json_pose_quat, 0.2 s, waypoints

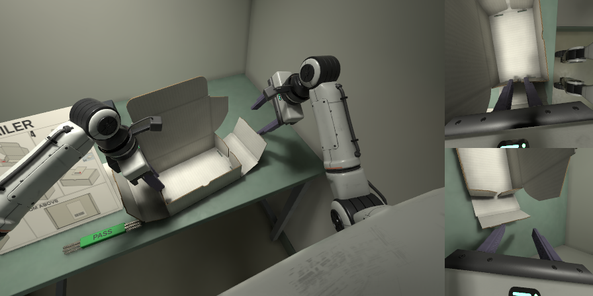R 552 -342 123, 49 14 -86, 87 -19 46, 75. L 494 8 76, 4 -18 -98, -99 -14 -2, 29. Base. Head -24 50. Camera 138 -31 582, 59 -26 -76, -41 -91 0
{"right": {"position": [0.552, -0.342, 0.123], "rotation": [0.109, 0.732, 0.628, 0.240], "gripper": 0.075}, "left": {"position": [0.494, 0.008, 0.076], "rotation": [0.055, 0.750, -0.655, 0.077], "gripper": 0.029}, "base": [0.000, 0.000, 0.000], "head": [-0.421, 0.872]}

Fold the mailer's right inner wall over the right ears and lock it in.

{"right": {"position": [0.553, -0.342, 0.122]}, "left": {"position": [0.493, 0.010, 0.063], "rotation": [0.055, 0.751, -0.654, 0.069], "gripper": 0.031}, "head": [-0.418, 0.872]}
